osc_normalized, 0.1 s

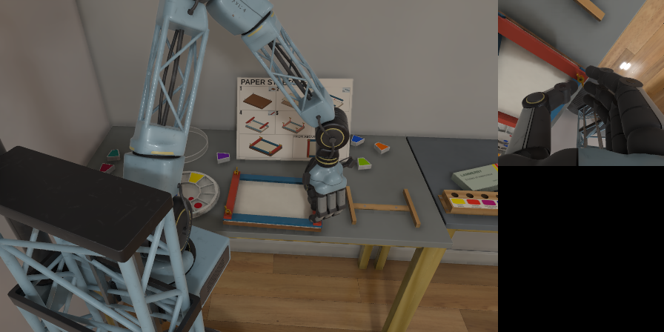R 446 -270 88, 1 1 -100, -66 -75 -1, 10, tips 0 -18 175, 30 16 178, 0 15 178, -30 16 178. Base. Camera -348 -398 864, 72 31 -62, 40 -92 0

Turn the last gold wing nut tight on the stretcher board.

[0.000, -0.003, 0.002, -0.002, 0.000, 0.295, 0.86, 0.000, 0.000, 0.000, 0.000, 0.000, 0.000, 0.000, 0.000, 0.000, 0.000, 0.000, 0.000, 0.000, 0.000, 0.000]
